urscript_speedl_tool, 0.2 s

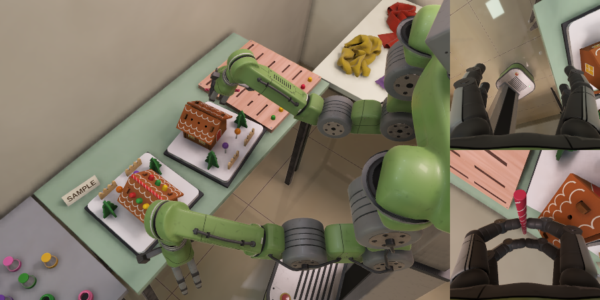R -26 955 899, -31 84 44, -20 40 -90, 5, tips 18 -12 130, 18 9 131, -18 6 129, -18 -6 129. L -112 964 315, 0 100 0, -43 0 90, 126, tips 18 74 147, 18 -74 147, -18 -74 147, -18 74 147. Base. Camera 1100, 0 83 56, 100 0 0

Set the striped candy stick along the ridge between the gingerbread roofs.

speedl(in_tool([-0.132, 0.166, -0.072, -0.29, -0.70, 1.13]), a=5) # right
rq_move(255) # right
set_thumb([0.000, 0.000, 0.000]) # right
set_index([0.000, 0.000, 0.000]) # right
set_middle([0.000, 0.000, 0.000]) # right
set_ring([0.000, 0.000, 0.000]) # right
speedl(in_tool([0.000, 0.000, 0.000, 0.00, 0.00, 0.00]), a=5) # left
rq_move(0) # left
set_thumb([0.000, 0.000, 0.000]) # left
set_index([0.000, 0.000, 0.000]) # left
set_middle([0.000, 0.000, 0.000]) # left
set_ring([0.000, 0.000, 0.000]) # left
set_base([0.000, 0.000, 0.00])
